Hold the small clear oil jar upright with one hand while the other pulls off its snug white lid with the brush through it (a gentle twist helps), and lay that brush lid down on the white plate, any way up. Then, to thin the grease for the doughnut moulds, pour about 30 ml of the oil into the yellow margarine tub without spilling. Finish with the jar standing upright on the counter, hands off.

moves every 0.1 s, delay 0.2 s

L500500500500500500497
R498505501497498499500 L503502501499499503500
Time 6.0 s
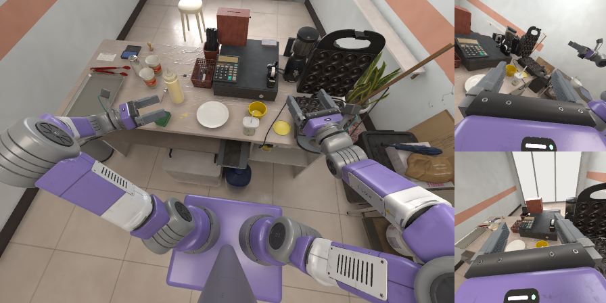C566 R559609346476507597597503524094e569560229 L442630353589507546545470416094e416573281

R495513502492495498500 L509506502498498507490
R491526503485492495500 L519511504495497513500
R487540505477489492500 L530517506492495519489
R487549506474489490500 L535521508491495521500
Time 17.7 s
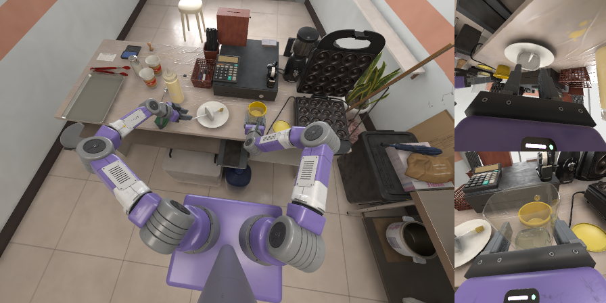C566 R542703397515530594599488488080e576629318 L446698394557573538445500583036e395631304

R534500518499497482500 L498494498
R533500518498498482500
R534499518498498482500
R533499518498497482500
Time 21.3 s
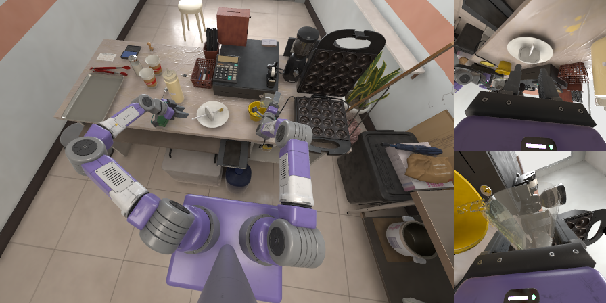C566 R566698420534504594512401500080e555634323 L445695393557573538445500584036e395628302

R500499500
hold
hold
hold
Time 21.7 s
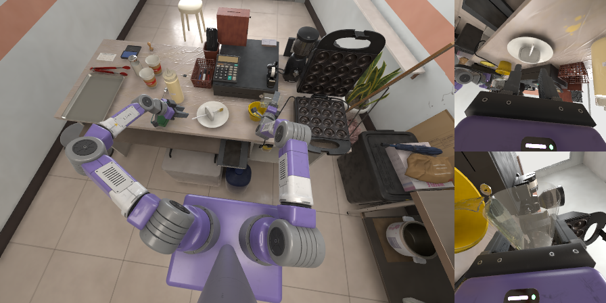C566 R566698421534503594510401500079e555634323 L445695393557573538445500584036e395628302

hold
hold
hold
hold
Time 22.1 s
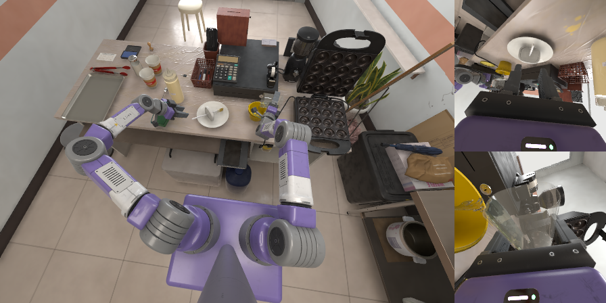C566 R566698420534503594510401500079e555634323 L445695393557573538445500584036e395628302

hold
hold
hold
hold
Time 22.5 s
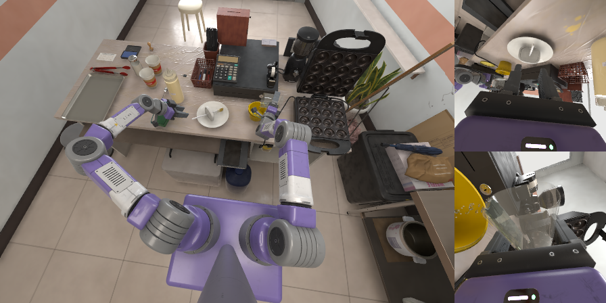C566 R566698421534503594510401500079e555634323 L445695393557573538445500584036e395628302

hold
R500501500500500503500
R501502500500500507500
R503502500500500511500
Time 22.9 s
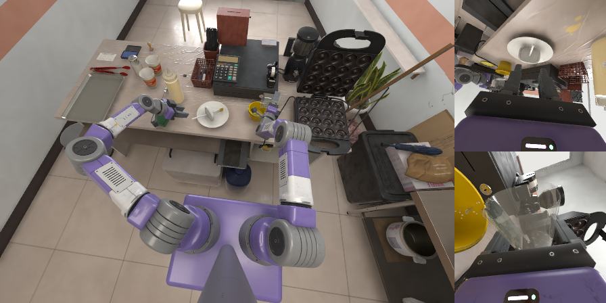C566 R566698421534504594512401500079e555634323 L445695393557573538445500584036e395628302

R503503500500500513500
R504504499501500515500
R504504498501499517500
R505503497501499517500
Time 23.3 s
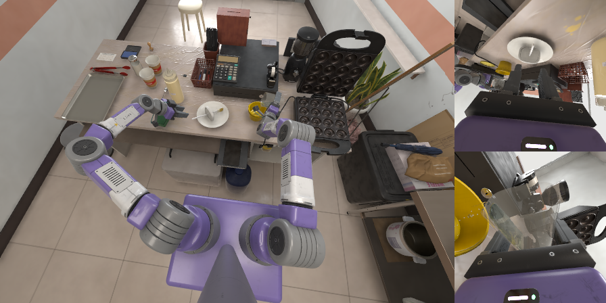C566 R567699420533509594527404499079e559633323 L445695393557573538445500584036e395628302

R505503496500500517500
R506503494500500518500
R505503492501500518500
R505503489501500518500
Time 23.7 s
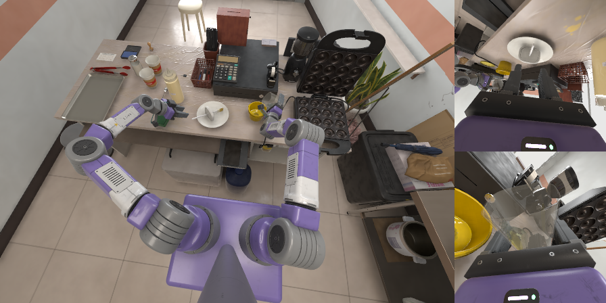C566 R570701419529517594555416499079e567630321 L445695393557573538445500584036e395628302

R504504488500500518500e517493494
R501503487501500518500e515493494
R495503486501500518500
R487502484501501518500
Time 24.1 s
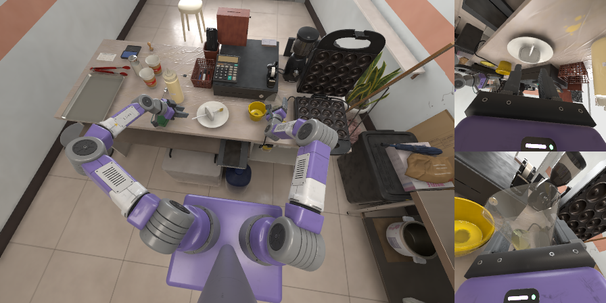C566 R571702414524523594573432498079e574627318 L445695393557573538445500584036e395628302

R478501483501502518500
R469500483502502518500
R465500482502503518500
R462501481501503518500
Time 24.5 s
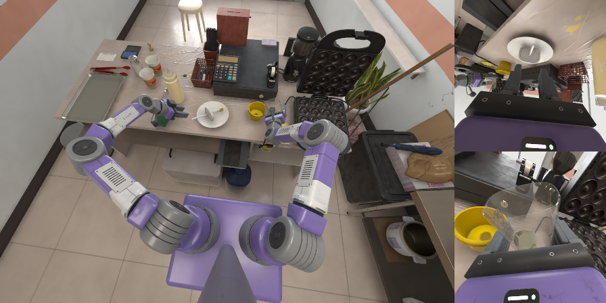C566 R564703407519527594589454495079e578625316 L445695393557573538445500584036e394628302

R462501482501503518500
R462501482502503517500
R464502483502503516500e493508504
R470506486501502514500
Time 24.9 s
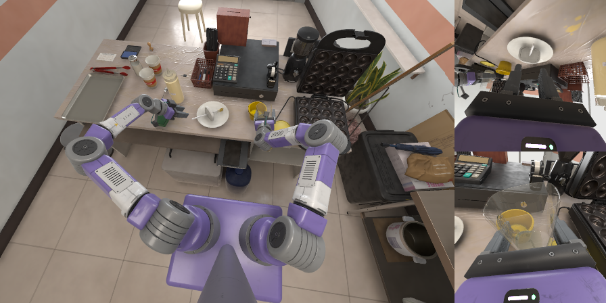C566 R546703398515530594598483490079e577628317 L445695393557573538445500584036e395628302

R477511489501501510500
R486518493501501506500 L500500500
R492522496
R496525498500500501500
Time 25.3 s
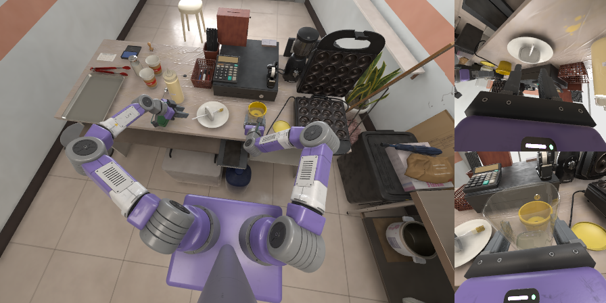C566 R536707393513531594599498487079e574634319 L445695393557573538445500584036e395628302

R497526499
R498525499
R498522498
R499518499
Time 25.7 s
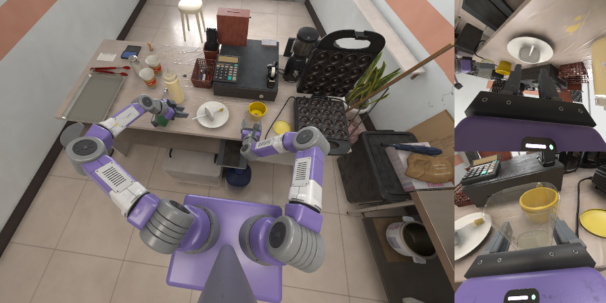C566 R534718392513531594599500487079e572644319 L445695393557573538445500584036e395628302

R499513500
R499508499
R500503499
R500501500
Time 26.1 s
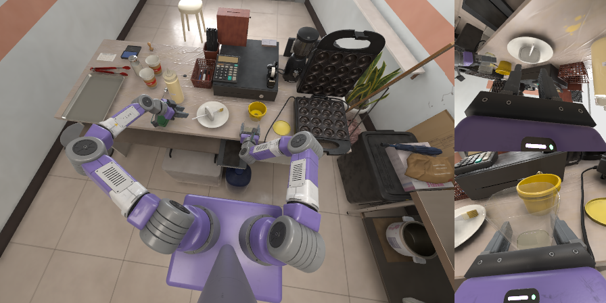C566 R533725392513531594599500487079e570649319 L445695393557573538445500584036e395628302

hold
hold
R500501500500500500515
hold
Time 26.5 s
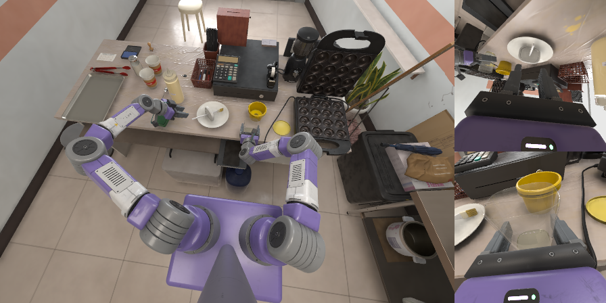C566 R533725392512531594599500487079e570649319 L445695393557573538445500584036e395628302

hold
hold
hold
hold
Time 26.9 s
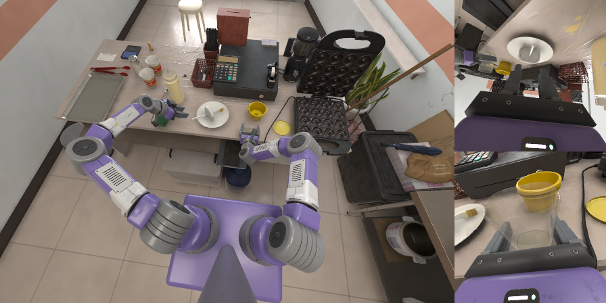C566 R533725392512531594599500487088e570649319 L445695393557573538445500584036e395628302

R500499499
R500498497
R499497493e500494501
R498495486
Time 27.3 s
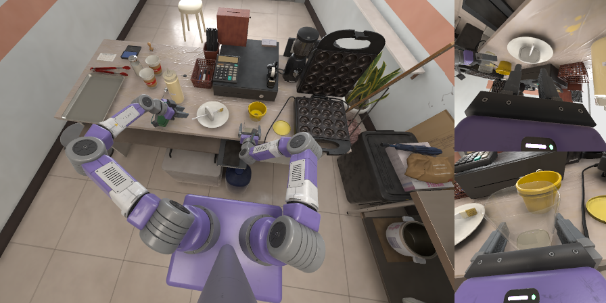C566 R533725392512531594599500487094e571649319 L445695393557573538445500584036e395628302

R497493480
R497491475
R496490470
R496488469
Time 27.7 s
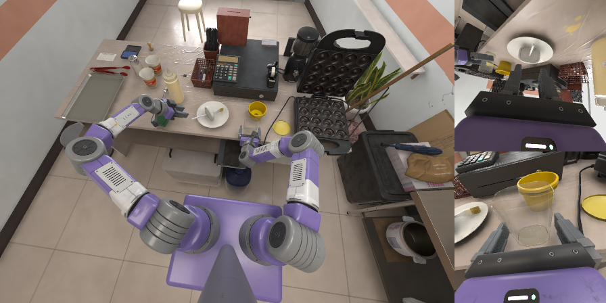C566 R532722385512531594599500487094e572646319 L445695393557573537445500584036e395628302

R496486469
R496486473e502493500
R497488477e499493501
R497491484
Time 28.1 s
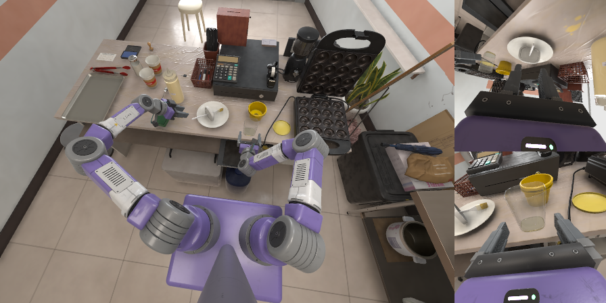C566 R531717371512531594599500487094e574643318 L445695393557573538445500584036e395628302

R498495490
hold
R500499499
hold
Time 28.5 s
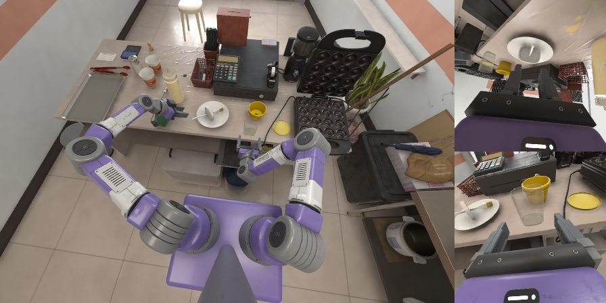C566 R530713365512531594599500487094e574642319 L445694393557573538445500584036e395628302

hold
hold
hold
hold
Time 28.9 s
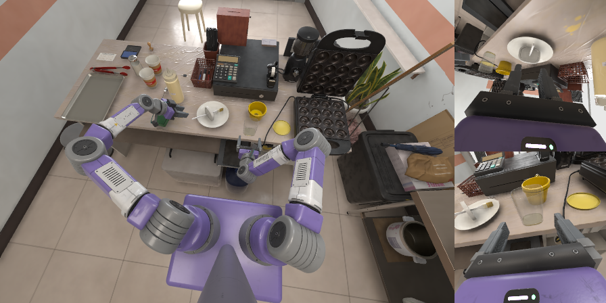C566 R530713365512531594599500487094e574642319 L445694393557573538445500584036e395628302

hold
hold
hold
hold
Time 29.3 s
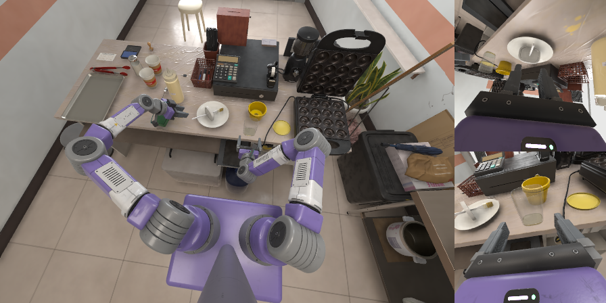C566 R530713365512531594599500487094e574642319 L445694393557573538445500584036e395628302

hold
hold
hold
hold
